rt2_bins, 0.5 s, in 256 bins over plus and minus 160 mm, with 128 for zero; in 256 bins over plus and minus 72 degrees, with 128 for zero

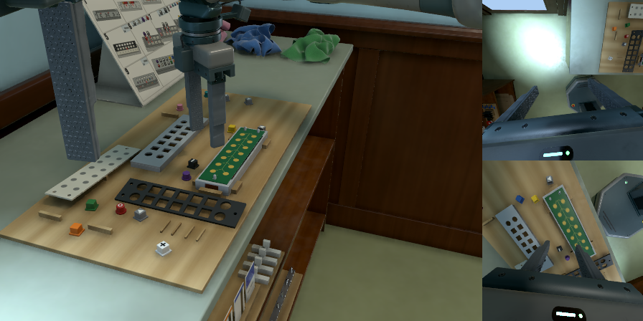R 563 -255 76, -2 -1 -100, -69 73 1, 66. L 540 260 283, 0 0 -100, 0 -100 0, 128. Base. Camera 358 489 459, 16 -85 -50, -98 -19 1

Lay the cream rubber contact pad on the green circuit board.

0 178 146 128 127 130 39 123 128 128 128 128 128 128 0 128 128 128
